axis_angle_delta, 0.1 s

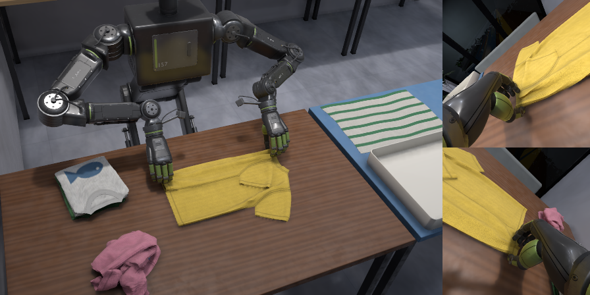R 411 -131 26, 9 1 -100, 100 -1 9, 34, tips 14 23 124, 21 71 125, 4 71 126, -13 71 122, -28 73 109. L 411 263 29, 22 -1 -98, -98 0 -22, 34, tips 15 -22 124, 21 -71 125, 4 -71 125, -12 -72 122, -28 -73 110. Base. Camera 1447 -396 1138, -67 30 -68, 36 93 6

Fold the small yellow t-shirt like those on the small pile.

right position: -0.6 0.0 0.0; rotation: -0.04 1.00 -0.02 2.3; gripper: 3.4; thumb: 0.0 0.0 0.0; ring: 0.0 0.1 0.0; little: 0.0 -0.1 0.0
left position: -0.6 0.0 0.0; rotation: 0.07 1.00 -0.01 3.9; gripper: 3.4; thumb: 0.0 0.0 0.0; index: 0.0 0.0 0.0; middle: 0.0 0.0 0.0; ring: 0.0 0.0 0.0; little: 0.0 -0.1 0.0
base: 0.0 0.0 0.0
